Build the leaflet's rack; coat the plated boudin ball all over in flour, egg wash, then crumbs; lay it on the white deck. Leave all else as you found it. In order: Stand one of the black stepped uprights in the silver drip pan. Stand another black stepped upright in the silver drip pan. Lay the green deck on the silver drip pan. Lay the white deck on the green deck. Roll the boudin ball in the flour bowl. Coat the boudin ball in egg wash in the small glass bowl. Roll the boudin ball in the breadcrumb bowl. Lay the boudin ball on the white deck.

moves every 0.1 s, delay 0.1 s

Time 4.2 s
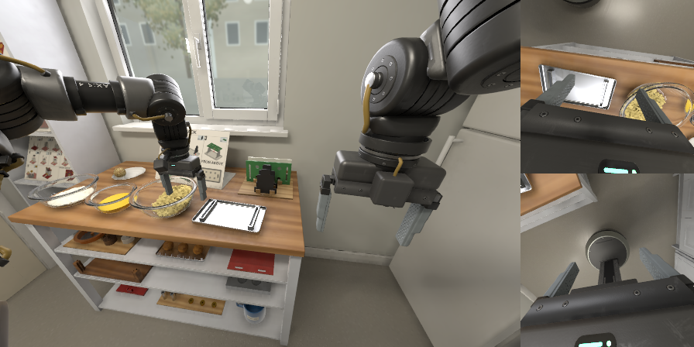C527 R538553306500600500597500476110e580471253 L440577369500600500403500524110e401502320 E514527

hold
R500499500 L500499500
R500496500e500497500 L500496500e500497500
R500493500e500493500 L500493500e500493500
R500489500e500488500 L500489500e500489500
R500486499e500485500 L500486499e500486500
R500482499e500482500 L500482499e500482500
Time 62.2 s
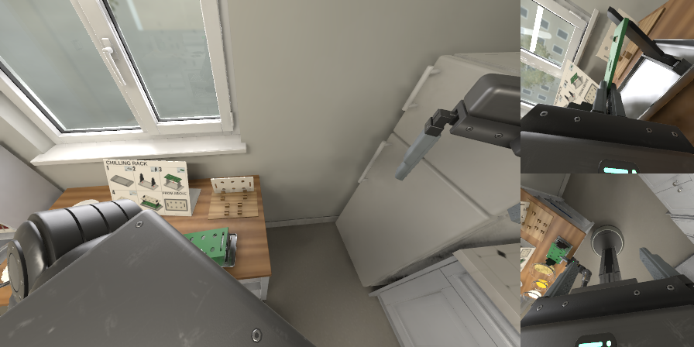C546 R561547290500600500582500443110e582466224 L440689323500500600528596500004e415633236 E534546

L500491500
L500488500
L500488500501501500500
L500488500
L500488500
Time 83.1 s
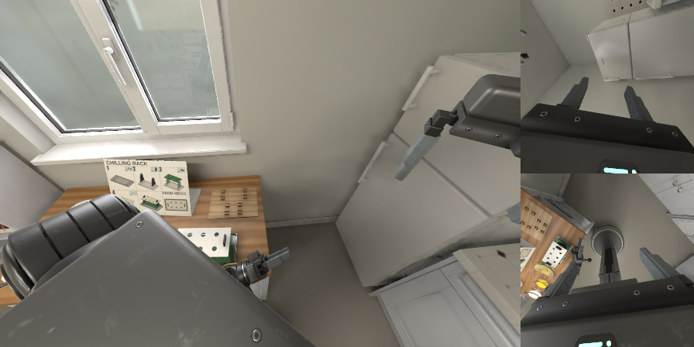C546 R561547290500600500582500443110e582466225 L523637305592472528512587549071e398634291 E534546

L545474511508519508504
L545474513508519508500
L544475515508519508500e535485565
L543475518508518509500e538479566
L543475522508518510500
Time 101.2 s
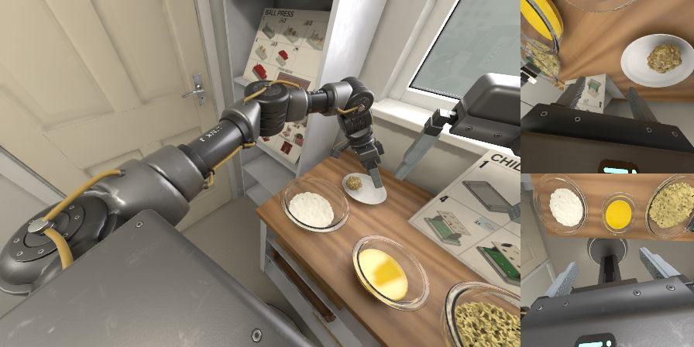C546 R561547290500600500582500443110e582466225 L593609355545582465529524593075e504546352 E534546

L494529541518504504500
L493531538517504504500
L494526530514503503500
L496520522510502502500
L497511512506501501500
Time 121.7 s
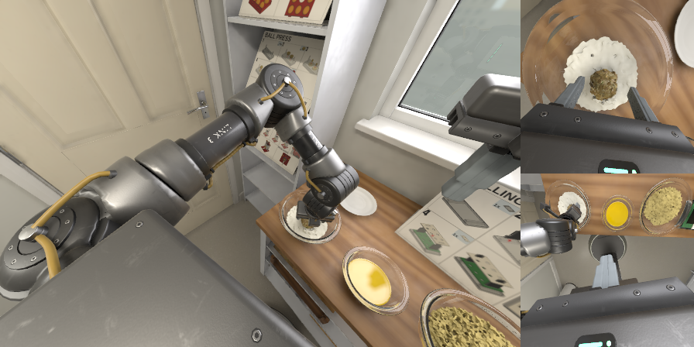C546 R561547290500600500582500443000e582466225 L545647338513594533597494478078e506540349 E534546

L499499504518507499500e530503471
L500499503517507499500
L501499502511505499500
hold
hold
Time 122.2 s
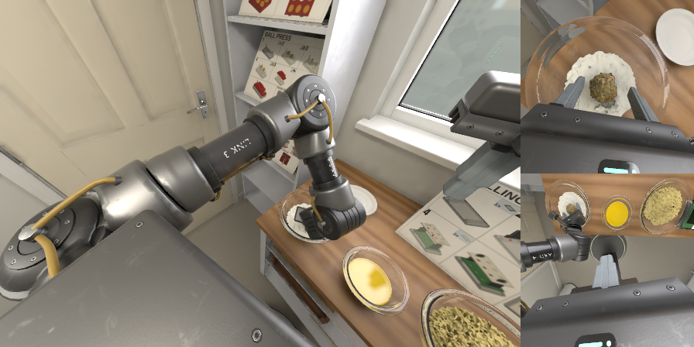C546 R561546290500600500582500443000e581466225 L545645340520581555594500466078e519541337 E534546

hold
hold
hold
L500500499
hold
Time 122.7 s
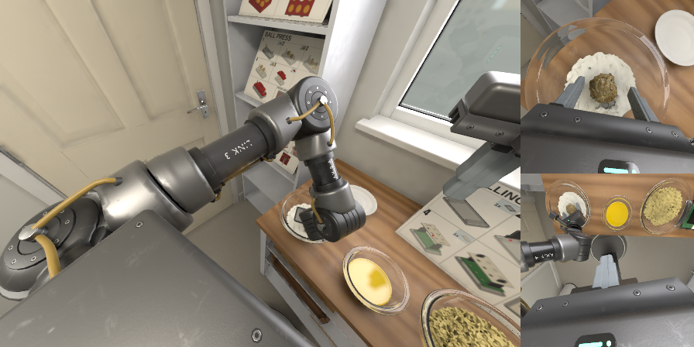C546 R561546290500600500582500443000e582466224 L545646340520581555594500466078e519541337 E534546

hold
hold
hold
L500500499
hold
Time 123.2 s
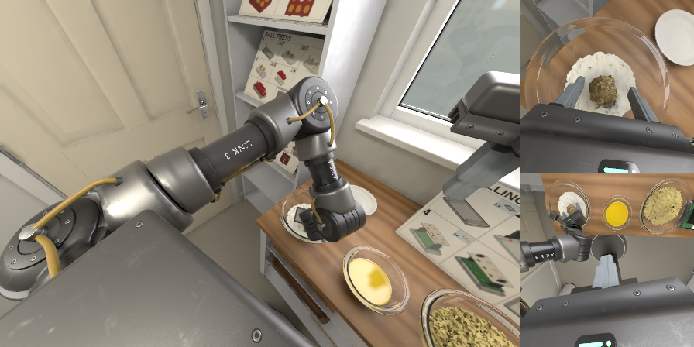C546 R561546290500600500582500443000e582466224 L545646340520581555594500466078e519541337 E534546

hold
hold
hold
hold
hold
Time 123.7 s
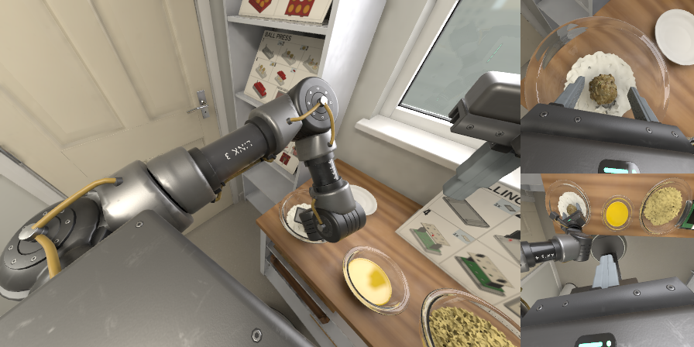C546 R561546290500600500582500443000e582466224 L545646340520581555594500466078e519541337 E534546

hold
hold
hold
hold
hold
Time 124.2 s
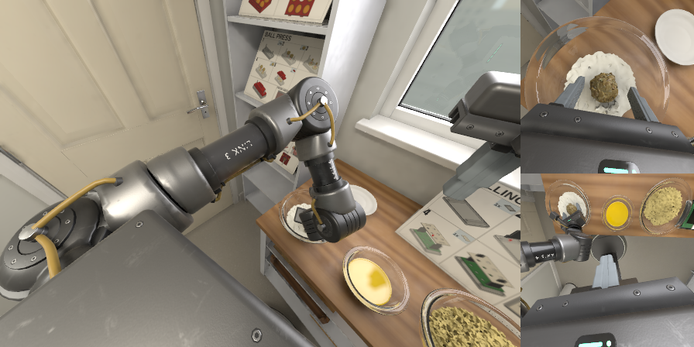C546 R561546290500600500582500443000e582466224 L545646340520581555594500466078e519541337 E534546

hold
hold
hold
hold
hold
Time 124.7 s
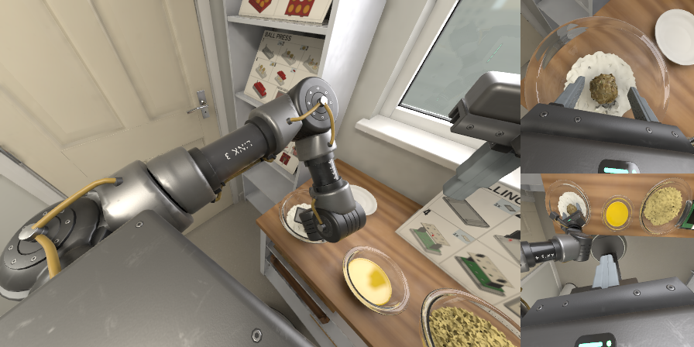C546 R561546290500600500582500443000e582466224 L545646340520581555594500466078e519541337 E534546

hold
hold
hold
hold
hold
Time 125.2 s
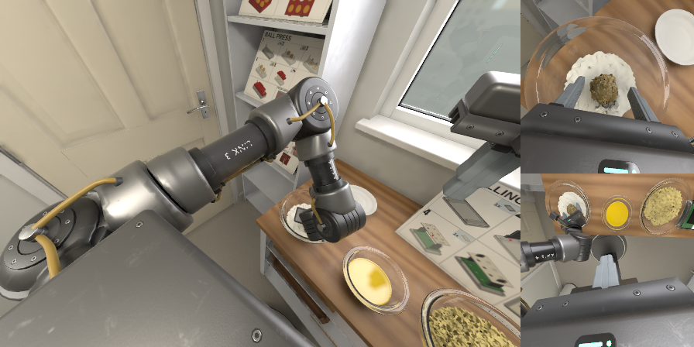C546 R561546290500600500582500443000e582466224 L545646340520581555594500466078e519541337 E534546

hold
hold
hold
hold
hold
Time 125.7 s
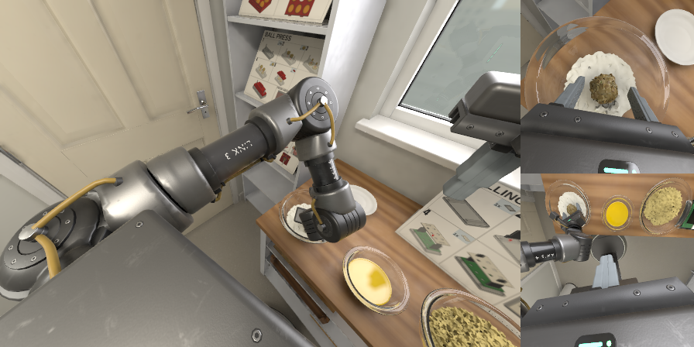C546 R561546290500600500582500443000e582466224 L545646340520581555594500466078e519541337 E534546

hold
hold
hold
hold
hold
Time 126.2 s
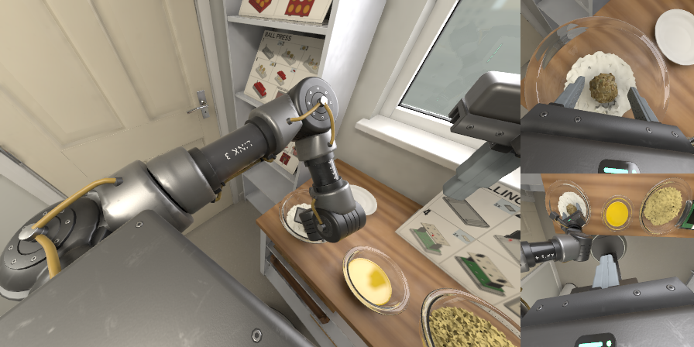C546 R561546290500600500582500443000e582466224 L545646340520581555594500466078e519541337 E534546

hold
hold
hold
hold
hold
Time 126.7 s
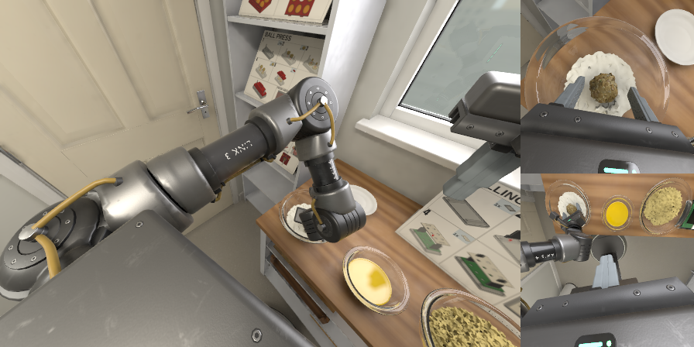C546 R561546290500600500582500443000e582466224 L545646340520581555594500466078e519541337 E534546

hold
hold
hold
hold
hold
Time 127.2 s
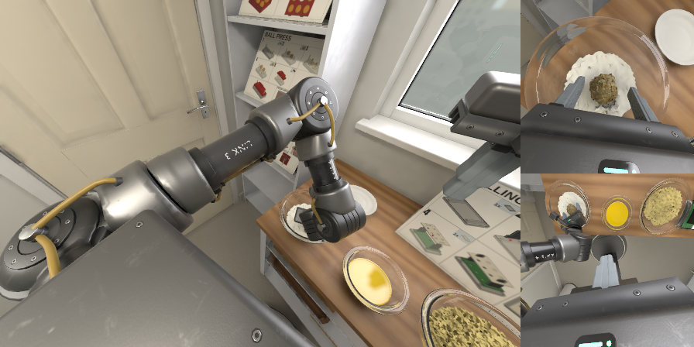C546 R561546290500600500582500443000e582466224 L545646340520581555594500466078e519541337 E534546

hold
hold
hold
hold
hold
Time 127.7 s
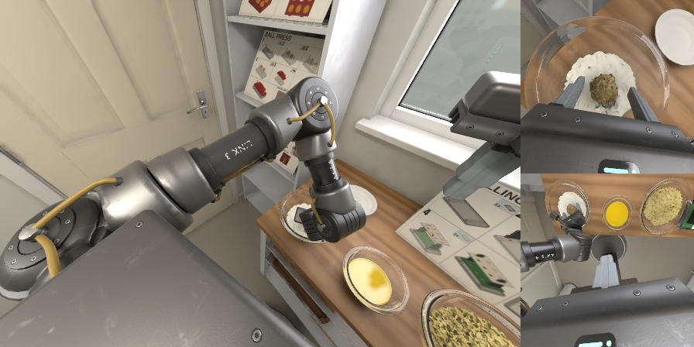C546 R561546290500600500582500443000e582466224 L545646340520581555594500466078e519541337 E534546

hold
hold
hold
hold
hold
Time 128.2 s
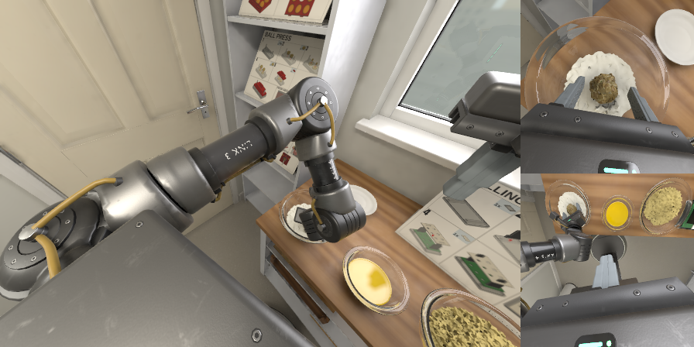C546 R561546290500600500582500443000e582466224 L545646340520581555594500466078e519541337 E534546

hold
hold
hold
hold
hold
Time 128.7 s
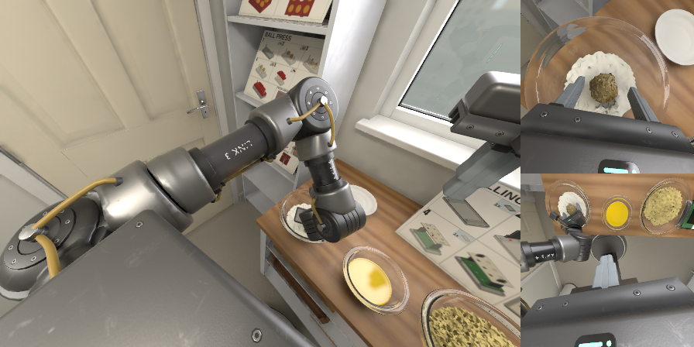C546 R561546290500600500582500443000e582466224 L545646340520581555594500466078e519541337 E534546

hold
hold
hold
hold
hold
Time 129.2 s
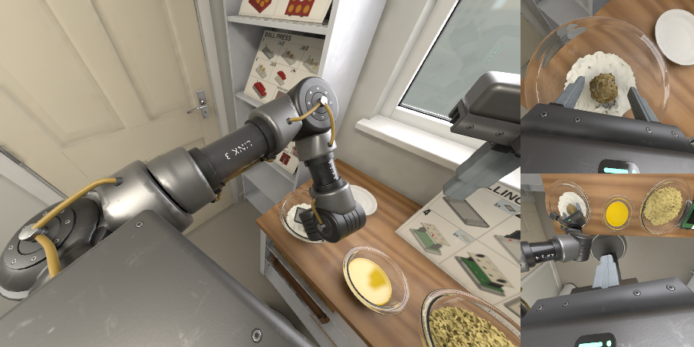C546 R561546290500600500582500443000e582466224 L545646340520581555594500466078e519541337 E534546

hold
hold
hold
hold
hold
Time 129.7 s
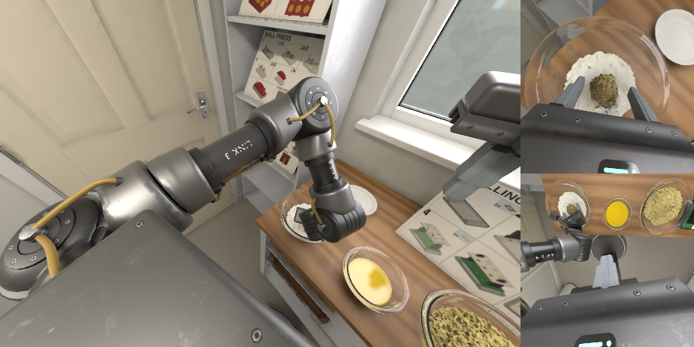C546 R561546290500600500582500443000e582466224 L545646340520581555594500466078e519541337 E534546

hold
hold
hold
L500501500501504499500
L500501501502508499500
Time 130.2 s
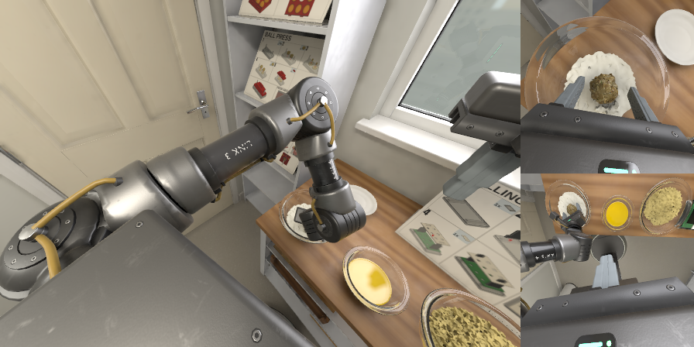C546 R561546290500600500582500443000e582466224 L545646340521581555594500466078e519541337 E534546

L500502501502512499500e491508512
L500502501502515498500e486513518
L500503500503517498500
L500503500503517498500
L501502500503517498500e476513524
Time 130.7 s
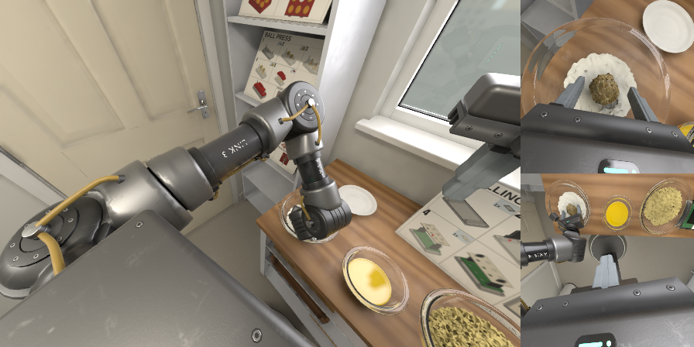C546 R561547290500600500582500443000e582466224 L545647340535578552583499444078e513545343 E534546

L501503500503517498497e465519531
Re500500500 L500505500502516498500e458523534
L499506501502514498489e456524531
L499511500501509498500e461530525
L500512500e471529515
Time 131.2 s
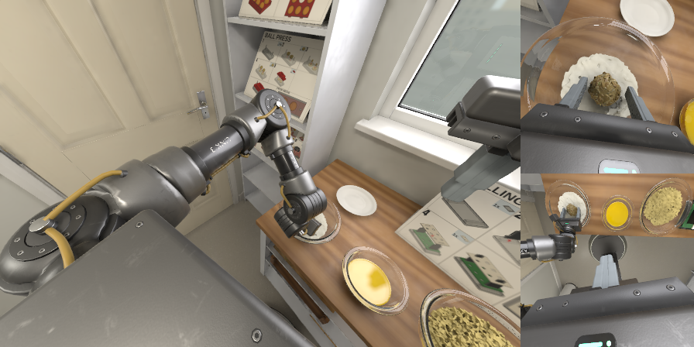C546 R561547290500600500582500443000e582466224 L545649340550575544566500425067e495556358 E534546

L500511499e484521508
Le493509503
L500502499501500499478
L500502499501500499500
hold
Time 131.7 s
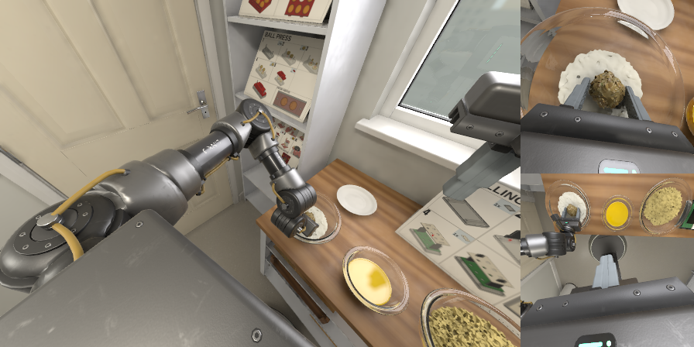C546 R561547290500600500582500443000e582466224 L545652340551575543564500424053e491561360 E534546

hold
L499502500498500503500
L498504499494500508500
L496504497490500512500
L496503497488500514500
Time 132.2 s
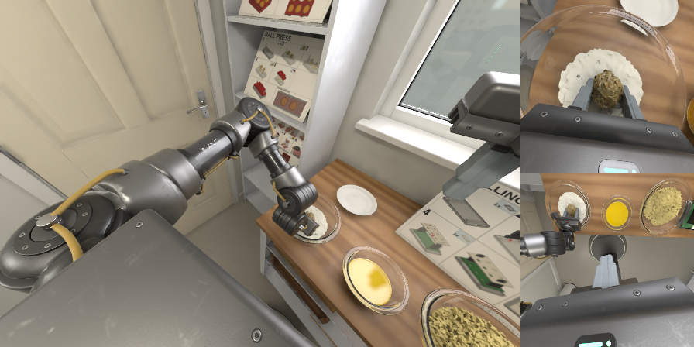C546 R561547290500600500582500443000e582466224 L545653340547579539564500423046e490560360 E534546

L496502498488500515500
L497503497488500514500
L496503497487500515500
L496502497487500515500
L496501497487500515500
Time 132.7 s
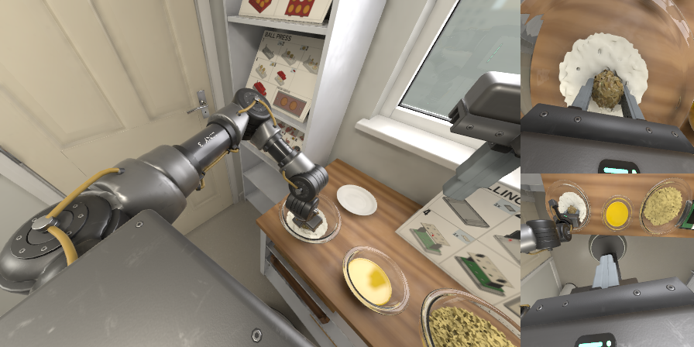C546 R561546290500600500582500443000e582466224 L543655339523595519564500423046e490554361 E534546

L496500497488500514500
L496500497488500514500e510495495
L496500497488500515500
L496500497488500515500
L497500497487500515500
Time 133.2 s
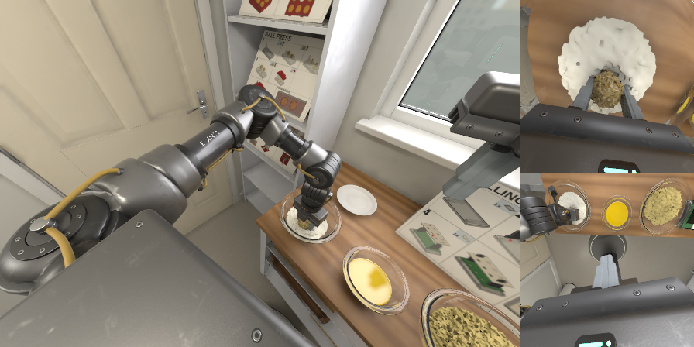C546 R561546290500600500582500443000e582466224 L541655337500600500564500423045e494552359 E534546

L496500497487500515500
L496500497488500515500
L496500497488500514500
L496500497488500514500
L497499497490500511532
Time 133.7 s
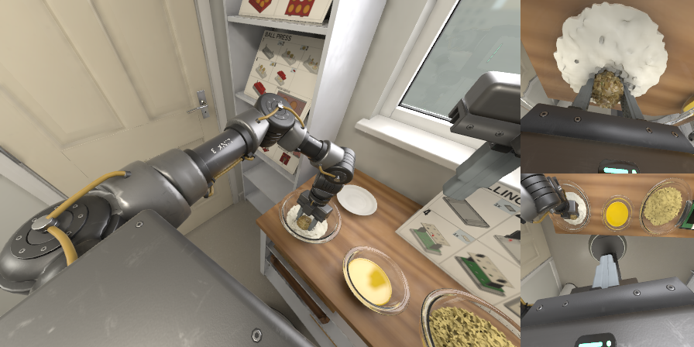C546 R561546290500600500582500443000e582466224 L539655336473593477564500423045e507556350 E534546

L499499498495500506500
hold
L499500500
hold
hold
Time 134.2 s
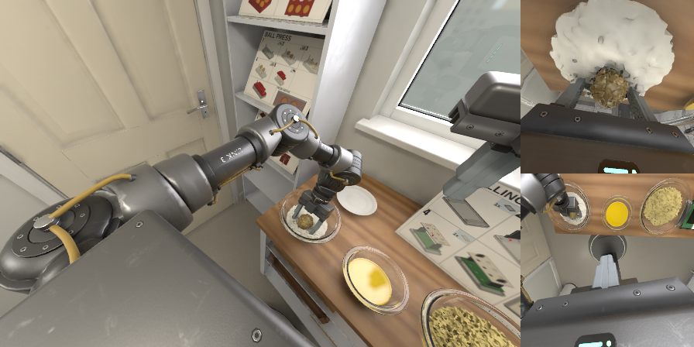C546 R561546290500600500582500443000e582466224 L538655335465589471564500423077e511558346 E534546

L501498501503498498500
L502494501509495495500
L502491502513494491500
L502489503514493490500
L502488503514492490500
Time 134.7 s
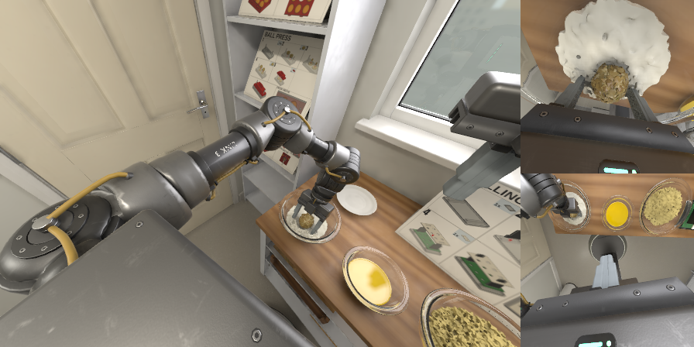C546 R561546290500600500582500443000e582466224 L539652336475595481569504428077e502553353 E534546

L503489502514492490500
L504490503515493490500
L503491503515493490500
L503494503514493490500
L502497503514492490500
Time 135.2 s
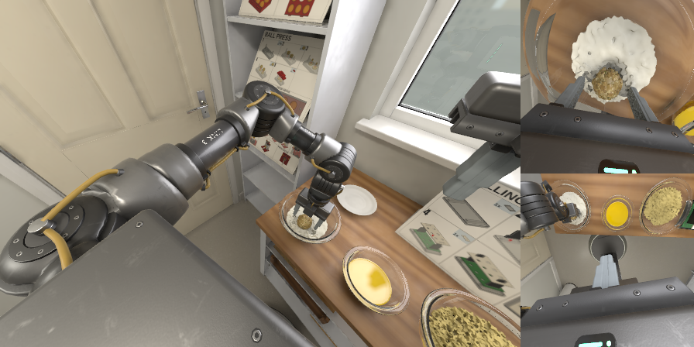C546 R561546290500600500582500443000e582466224 L540648337491600501578507438077e497549357 E534546

L502499503514492490500e504495497
L503500503515493490500
L503500502515493490500
L502500502515493490500
L503499502514493490500e522494484
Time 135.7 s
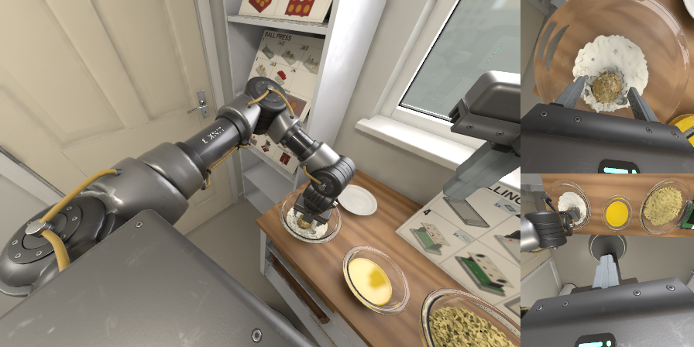C546 R561546290500600500582500443000e582466224 L541647339507596526587507451077e499547355 E534546

L502499503514493490500e527492479
L503499503515492490500e531493474
L502499502515492490500e535499469
L502498502512494492500e530498471
L501499501
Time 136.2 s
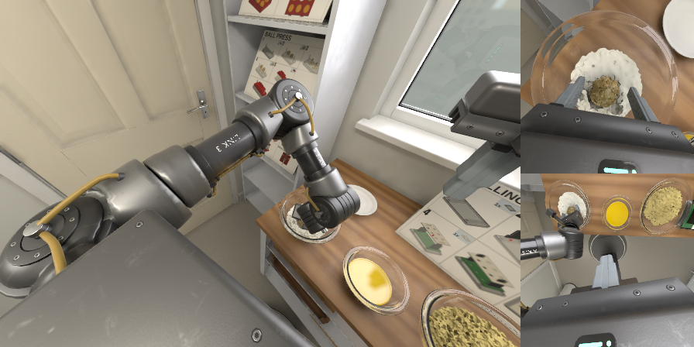C546 R561547290500600500582500443000e582466224 L543647340519584550593501464077e512545344 E534546

hold
hold
hold
hold
hold
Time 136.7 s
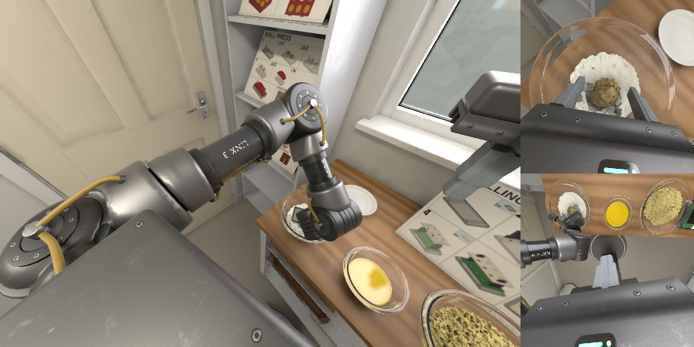C546 R561546290500600500582500443000e582466224 L543646341520581555594500466077e516545340 E534546

hold
hold
hold
hold
hold
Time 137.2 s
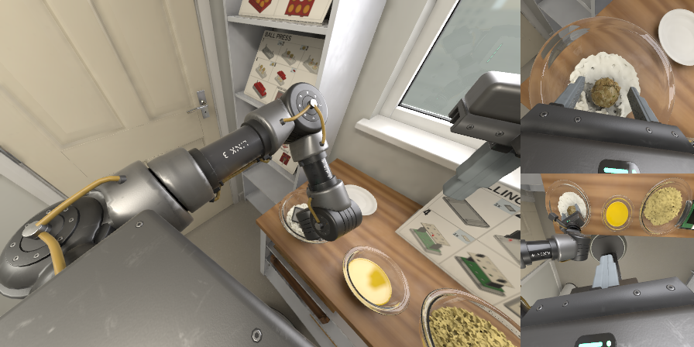C546 R561546290500600500582500443000e582466224 L543646341520581555594500466077e516545340 E534546

hold
hold
hold
hold
hold
